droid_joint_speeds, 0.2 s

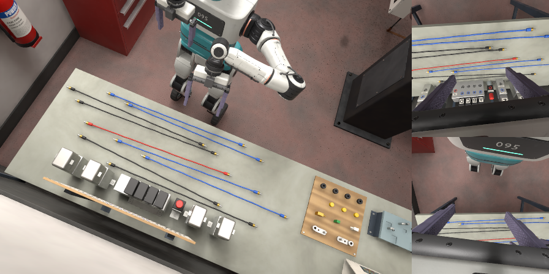R joints 141 19 -93 97 -40 98 -100, 299 -34 356, 1 0 -100, 0 100 0, 128. L joints 107 47 -80 123 -98 103 -92, 457 202 243, 49 13 -86, -25 97 0, 128. Torso joints 380. Base. Camera 900 354 1241, -32 -7 -94, -52 85 12

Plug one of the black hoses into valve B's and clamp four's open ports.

[0.03, 0.02, 0.02, 0.05, 0.02, -0.01, 0.04, 0.00, 0.02, 0.00, 0.02, 0.05, 0.03, 0.03, 0.04, 0.00, 0.000, 0.215, 0.004, 0.21]
